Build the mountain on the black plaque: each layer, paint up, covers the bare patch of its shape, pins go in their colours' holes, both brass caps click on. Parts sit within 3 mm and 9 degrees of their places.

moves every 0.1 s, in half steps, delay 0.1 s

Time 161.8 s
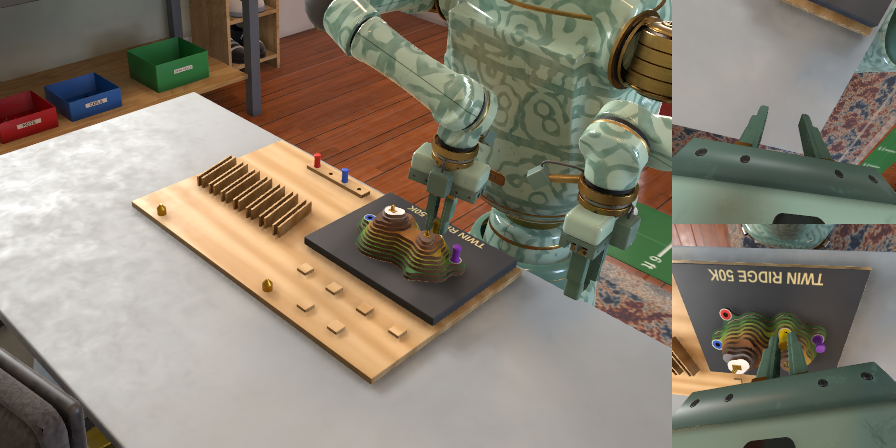C535 R542671498492600504586509450011e499598547 L584656444500600500566500575044e656603441

R504502500
R504504500498500496500
R502506502494500490500
R498506502492500486500
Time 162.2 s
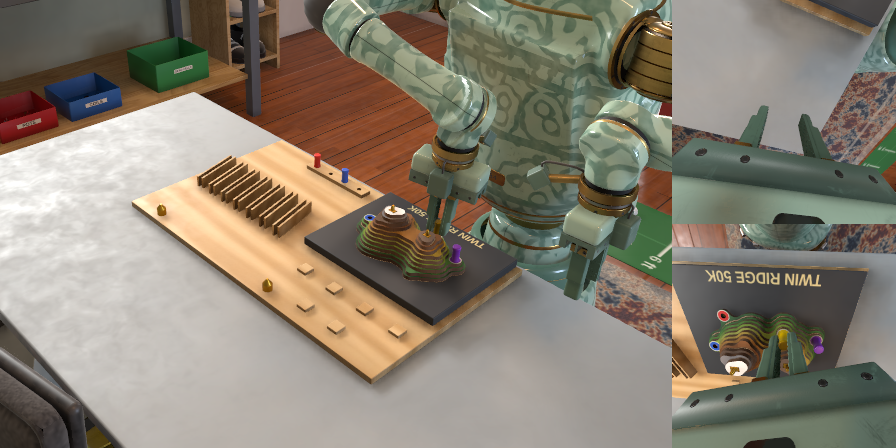C535 R542672498494600503586506450011e499599547 L584656444500600500566500575044e656603441

R498506502494500490500
hold
hold
hold
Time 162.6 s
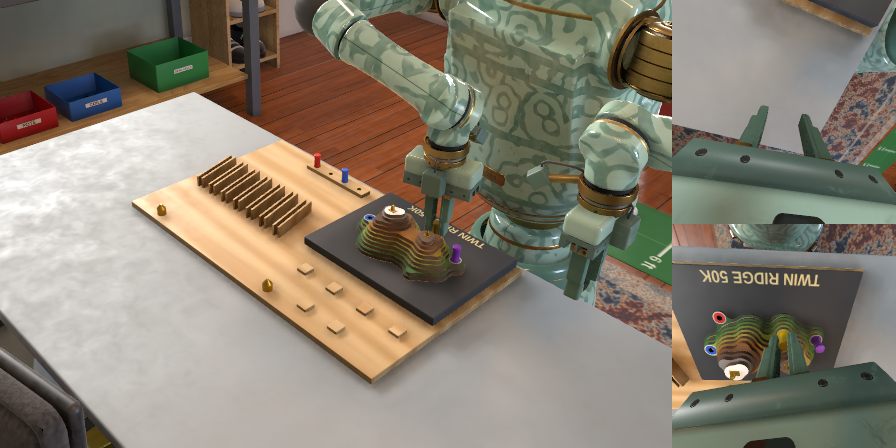C535 R542672498500600499586500450011e495601550 L584656444500600500566500575044e656603441

R500504502
R500504502500500500510
hold
R500502500
hold
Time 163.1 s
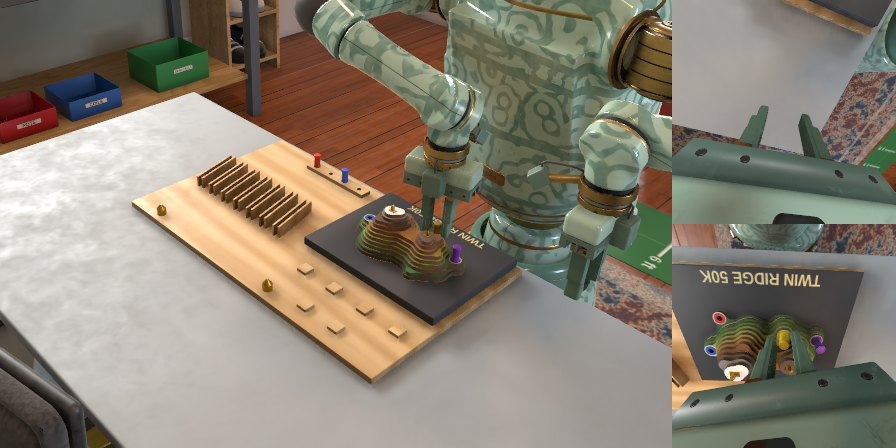C535 R542673498500600500586500450021e495601550 L584656444500600500566500575044e656603441

R500500502
R500482504
R494462512500498500506
R473454538500496500500
R453458567500494500500
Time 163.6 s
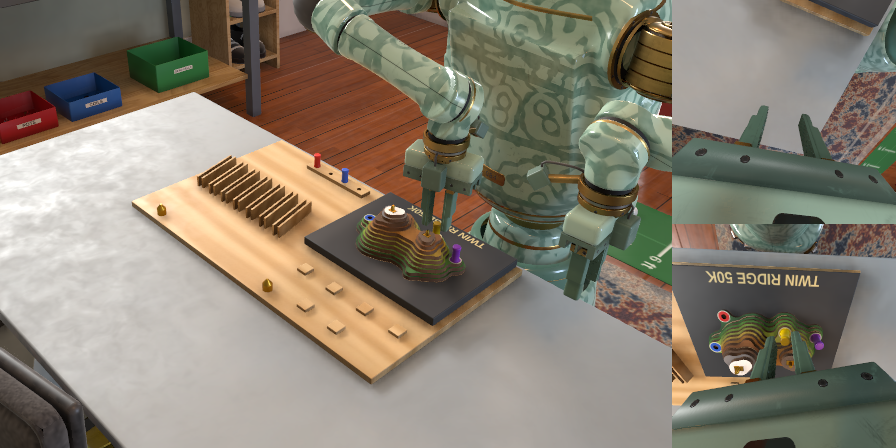C535 R541667500500600499587500450027e492597554 L584656444500600500566500575044e656603441

R437478593500492500500e433478589
R429502607500488500500e429490609
R424520613502488500500
R424524615502488500500
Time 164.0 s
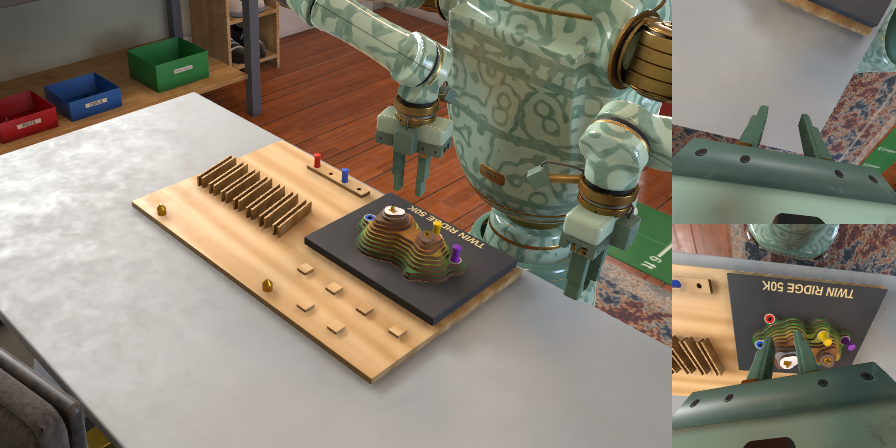C535 R530663517500600499590499455027e481595569 L584656444500600500566500575044e656603441

R422526615502488500500
R422526615502488500500
R422526615502488502500
R424526617502488502500
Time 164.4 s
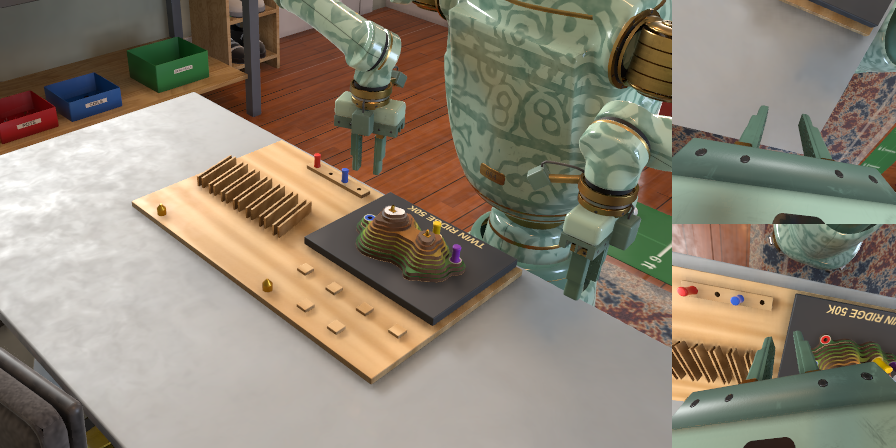C535 R514668540501600499593498463027e472595596 L584656444500600500566500575044e656603441

R424526615502488500500
R429528607502490500500
R447526581502492500500
R467522552
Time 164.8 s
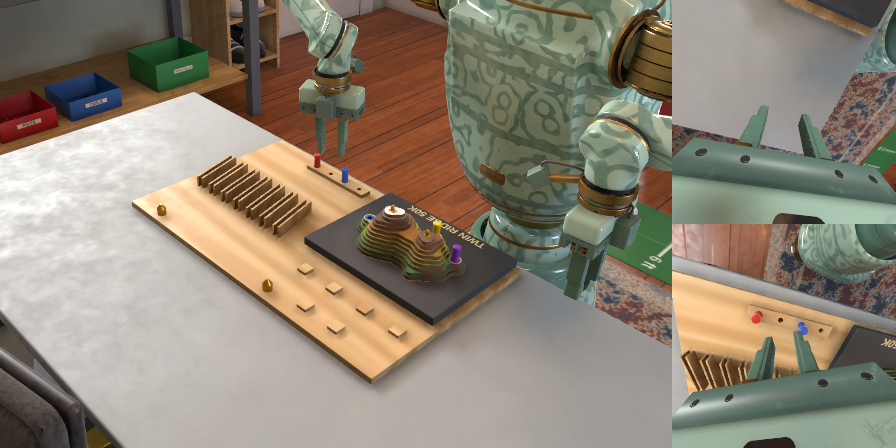C535 R497673566502600499596498472027e475597633 L584656444500600500566500575044e656603441

R486514526502498502500
hold
hold
R500502500
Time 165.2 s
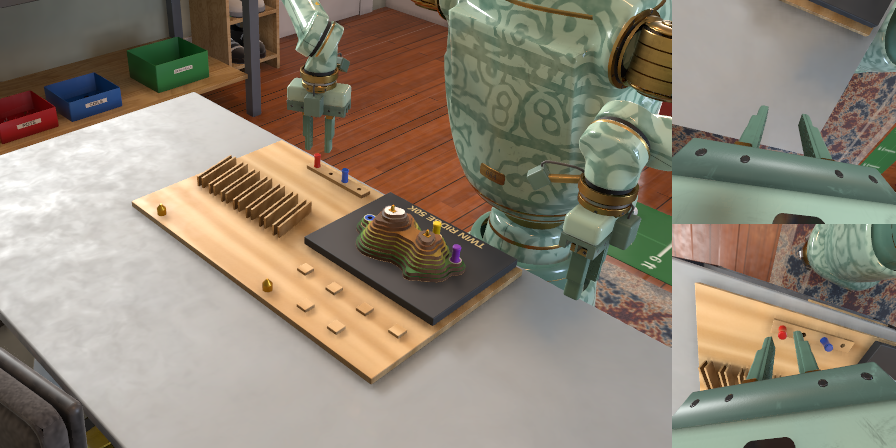C535 R495675570501600499596499474027e476598636 L584656444500600500566500575044e656603441

R498504500
R498510500
R500518500
R500530500
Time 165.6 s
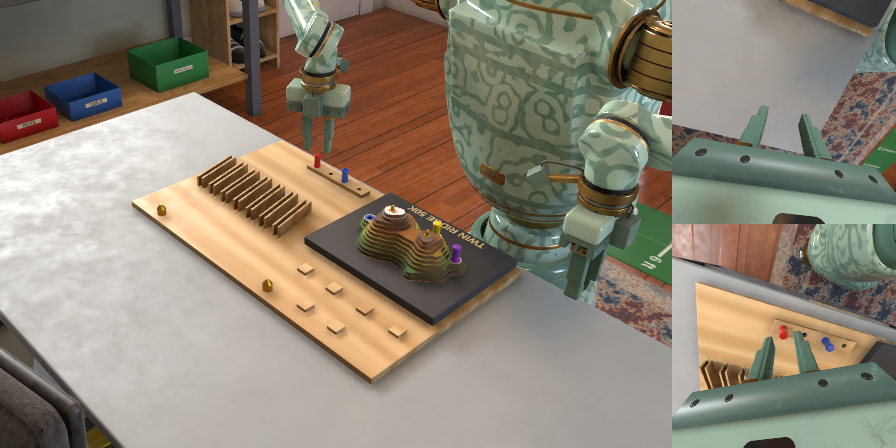C535 R494676570501600499596499473027e476599636 L584656444500600500566500575044e656603441

R500540502
R500536502
R500524500
R500512500
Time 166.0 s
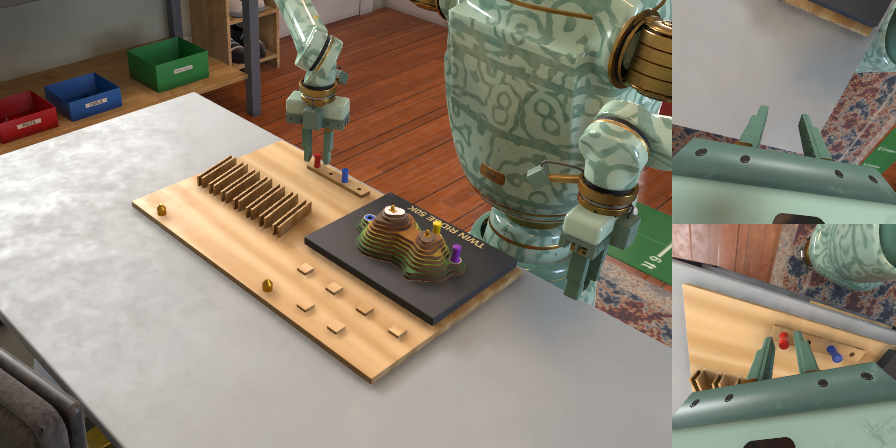C535 R494682570501600500596499473027e475601635 L584656444500600500566500575044e656603441

R500506500500500500473
hold
hold
hold
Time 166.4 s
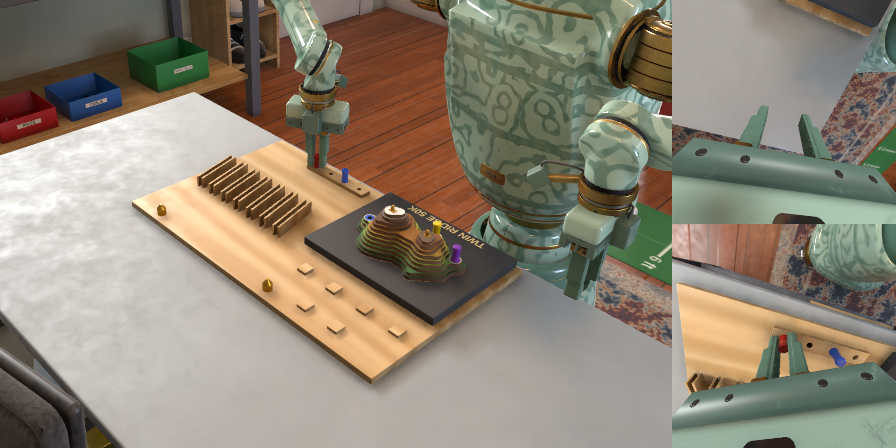C535 R494684570501600500596499473012e475602634 L584656444500600500566500575044e656603441

R502498500
R506484494
R512468484
R531456454
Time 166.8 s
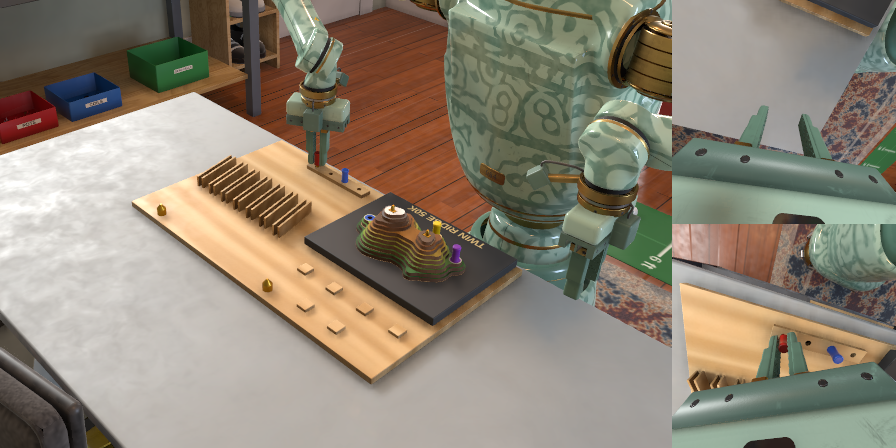C535 R495682570501600500596499473012e475601634 L584656444500600500566500575044e656603441

R547452431
R559462411
R567476401
R571486395498500500500
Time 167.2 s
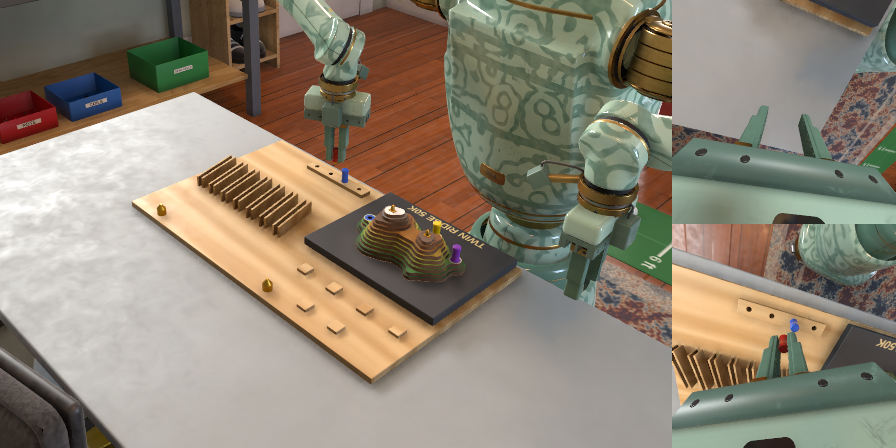C535 R504673554500600500596500473012e471597618 L584656444500600500566500575044e656603441

R571488395
R571488393
R569490397
R561500409
